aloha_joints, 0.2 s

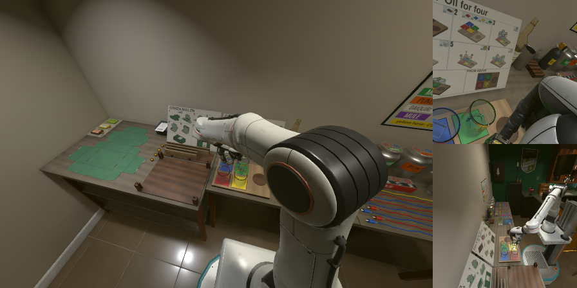R joints -40 14 109 -64 78 91, 535 226 221, 1 0 -100, 61 -79 1, 20, tips 22 37 176, 22 93 178, 9 64 89, -14 60 80, -31 59 73. Torso joints 566. Base. Camera 21 177 816, 70 17 -69, 24 -97 0
[-0.705, 0.244, 1.894, -1.112, 1.360, 1.595, 0.15, 0.022, 0.037, 0.176, 0.022, 0.093, 0.178, 0.009, 0.064, 0.089, -0.014, 0.060, 0.080, -0.031, 0.059, 0.073, 0.566, 0.000, 0.000, 0.000]

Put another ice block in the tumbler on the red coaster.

[-0.751, 0.297, 1.901, -1.109, 1.272, 1.621, 0.03, 0.022, 0.049, 0.173, 0.023, 0.082, 0.175, 0.009, 0.064, 0.089, -0.014, 0.061, 0.079, -0.030, 0.059, 0.073, 0.566, 0.000, 0.000, 0.000]
